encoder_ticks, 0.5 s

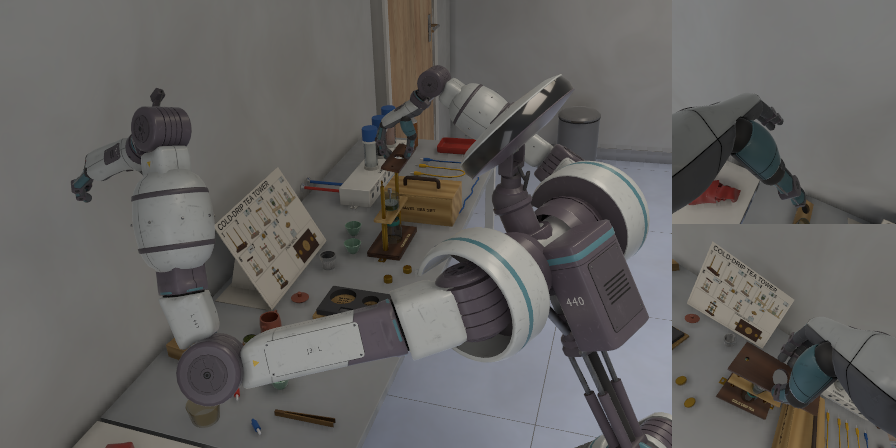R joints 93 53 -34 85 73 -84 -6, 837 -422 334, -1 0 -100, 91 42 -1, 42, tips 22 27 153, 34 90 154, 9 89 154. L joints 98 52 -11 101 41 -109 77, 755 506 603, 54 -33 -77, -52 -85 0, 119, tips 21 14 152, 30 -130 154, 6 -130 154. Torso joints 409. Base. Camera -566 1073 1189, 67 -58 -47, -69 -72 -8
3108,2646,1657,3010,2874,1087,1981,42,22,27,153,34,90,154,9,89,154,3161,2639,1921,3203,2517,804,2929,119,21,14,152,30,-130,154,6,-130,154,409,0,0,2048

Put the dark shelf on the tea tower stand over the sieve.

3151,2546,1623,2875,2812,1124,1939,27,24,44,149,33,82,153,8,82,152,3161,2640,1922,3204,2518,803,2929,119,21,13,152,30,-130,154,6,-130,154,409,0,0,2048
